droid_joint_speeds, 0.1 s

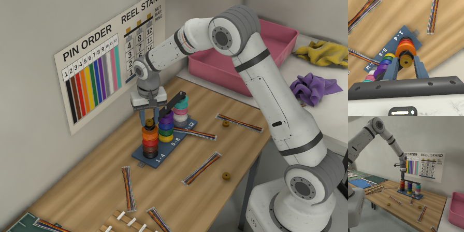R joints 62 38 97 0 45 -149, 323 -501 951, 0 0 -100, 100 -6 0, 34. Torso joints 549. Base. Camera 627 495 1896, -27 -70 -66, -93 36 1

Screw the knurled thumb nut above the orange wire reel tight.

[0.00, 0.00, 0.00, 0.00, 0.00, 0.00, 0.83, 0.000, 0.000, 0.000, 0.00]
